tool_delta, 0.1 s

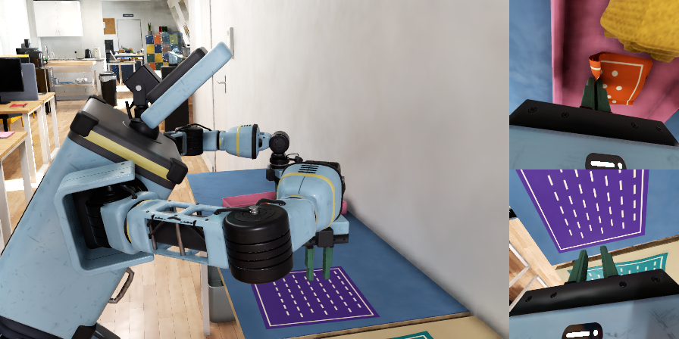R 129 486 959, -1 100 -1, 99 1 17, 24. L 82 561 1674, 0 100 0, 35 0 -94, 2. Base. Camera 589, 0 26 97, 100 1 0

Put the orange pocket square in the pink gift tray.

R500500500 L500489506500500500501
